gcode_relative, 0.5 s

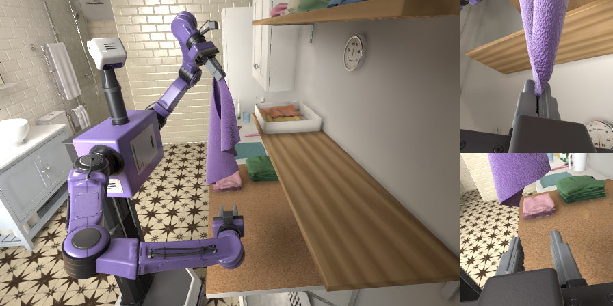R 494 -190 1076, -14 97 -21, 99 15 0, 36. L 454 23 1499, 61 -27 -74, 47 88 6, 7. Base. Camera 597 -817 1647, -12 87 -47, 99 12 -3

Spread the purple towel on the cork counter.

T2 G91 G1 X0.0 Y0.0 Z0.0 A0.0 B0.0 C0.0 S4.3
